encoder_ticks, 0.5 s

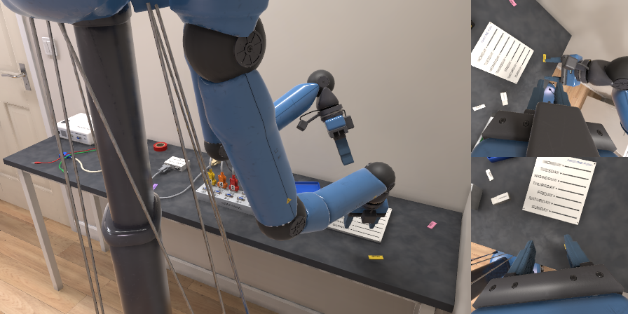R joints -29 13 77 20 -75 127, 477 91 912, 7 42 -91, 98 -18 -1, 58. L joints 9 -1 123 30 -107 -10, 454 167 1076, 26 -43 -86, -29 -89 36, 24. Torso joints 830. Base. Camera 22 -783 1610, 11 88 -46, 99 -14 -2
1713,2198,2926,2274,1197,3496,58,2150,2034,3452,2384,829,1934,24,830,0,0,2048

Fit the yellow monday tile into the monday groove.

1711,2197,2930,2272,1197,3498,58,2152,2032,3455,2385,828,1932,24,830,33,-20,2048
